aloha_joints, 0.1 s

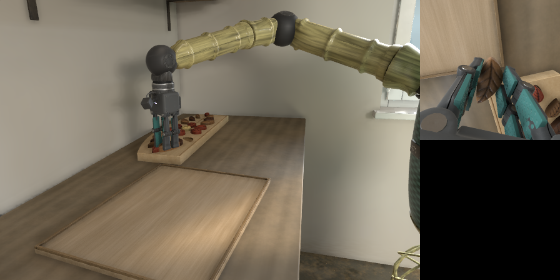R joints 112 27 66 87 111 78 -3, 828 -71 91, 0 1 -100, 84 -55 0, 31. Torso joints 477. Base. Camera 465 766 362, 25 -92 -29, -97 -26 -2
[1.954, 0.478, 1.148, 1.521, 1.931, 1.355, -0.057, 0.28, 0.477, 0.000, 0.000, 0.000]

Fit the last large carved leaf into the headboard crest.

[1.981, 0.520, 1.101, 1.529, 1.945, 1.347, 0.194, 0.19, 0.477, 0.000, 0.000, 0.000]
